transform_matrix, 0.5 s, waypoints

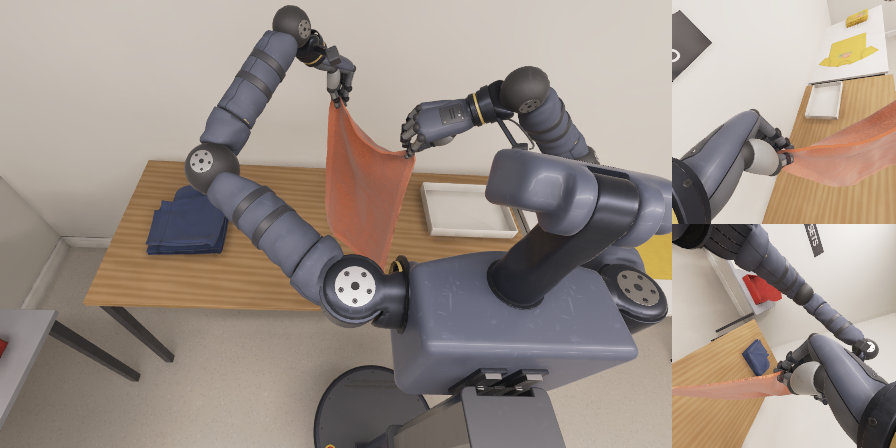R 371 99 682, 35 27 -90, -29 94 17, 0, tips 13 47 123, 23 53 126, 3 45 123, -13 47 121, -28 49 109. L 566 244 656, -3 -10 -99, -65 76 -6, 0, tips 14 -38 125, 21 -52 126, 2 -49 125, -12 -47 121, -28 -49 109. Base. Camera -177 284 1152, 60 -5 -80, 1 -100 7
right matrix: -0.891 -0.293 0.347 0.371 -0.205 0.941 0.268 0.099 -0.405 0.167 -0.899 0.682; gripper: 0.000; thumb: 0.013 0.047 0.123; index: 0.023 0.053 0.126; middle: 0.003 0.045 0.123; ring: -0.013 0.047 0.121; little: -0.028 0.049 0.109
left matrix: -0.759 -0.650 -0.032 0.566 -0.645 0.757 -0.103 0.244 0.091 -0.057 -0.994 0.656; gripper: 0.000; thumb: 0.014 -0.038 0.125; index: 0.021 -0.052 0.126; middle: 0.002 -0.049 0.125; ring: -0.012 -0.047 0.121; little: -0.028 -0.049 0.109
base: 0.000 0.000 0.000

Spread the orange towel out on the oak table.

right matrix: -0.868 -0.359 0.342 0.362 -0.281 0.924 0.258 0.118 -0.409 0.128 -0.904 0.682; thumb: 0.020 0.081 0.103; index: 0.018 0.027 0.114; middle: 0.005 0.039 0.119
left matrix: -0.797 -0.605 -0.007 0.561 -0.604 0.796 -0.026 0.262 0.021 -0.017 -1.000 0.674; thumb: 0.020 -0.078 0.103; index: 0.018 -0.027 0.114; middle: 0.005 -0.039 0.119
